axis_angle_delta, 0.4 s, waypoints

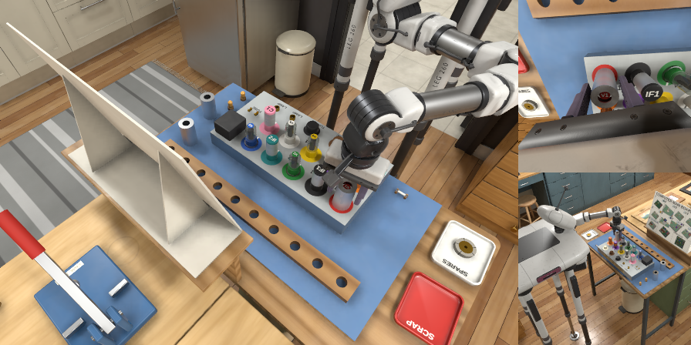R 706 176 967, 0 0 -100, 17 -99 0, 51. Base. Camera 1123 299 1572, -45 -39 -80, -66 75 0

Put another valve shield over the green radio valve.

position: 0.0 0.0 1.0; rotation: -0.47 0.57 -0.67 0.3
base: 0.0 0.0 0.0
